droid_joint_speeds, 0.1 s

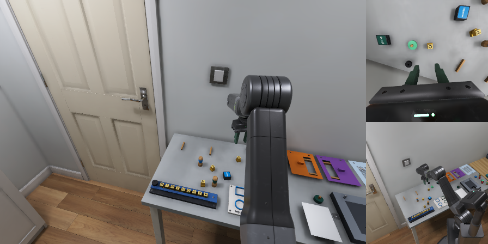R joints -38 57 55 1 69 -18, 607 355 901, -1 0 -100, -83 56 1, 40. Torso joints 447. Base. Camera -105 65 1507, 58 58 -57, 71 -71 0

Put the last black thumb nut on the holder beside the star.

[0.26, 0.41, -0.65, 0.03, 0.23, -1.26, 0.63, 0.000, 0.000, 0.000, 0.00]
